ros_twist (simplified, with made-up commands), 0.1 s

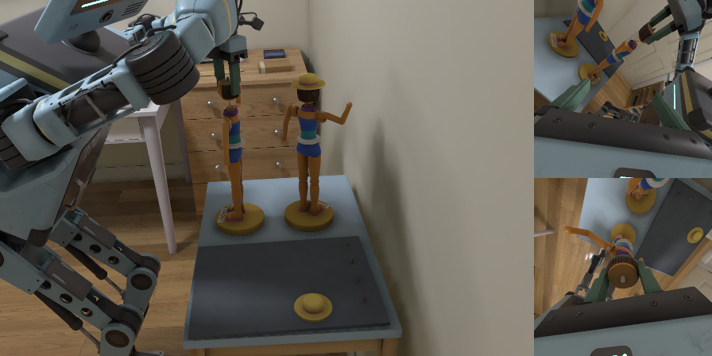R 445 12 382, 1 0 -100, 66 -75 0, 48. L 387 261 364, 9 -90 -43, -71 -36 60, 110. Base. Camera 595 -1066 741, -6 87 -49, 100 4 -5

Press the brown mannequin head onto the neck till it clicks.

right_twist: {linear: {x: -0.001, y: -0.002, z: -0.020}, angular: {x: -0.02, y: -0.17, z: 0.00}}
right_gripper: {position: 0.042}
left_twist: {linear: {x: 0.000, y: 0.000, z: 0.000}, angular: {x: 0.00, y: 0.00, z: 0.00}}
left_gripper: {position: 0.110}
cmd_vel: {linear: {x: 0.000, y: 0.000}, angular: {z: 0.00}}
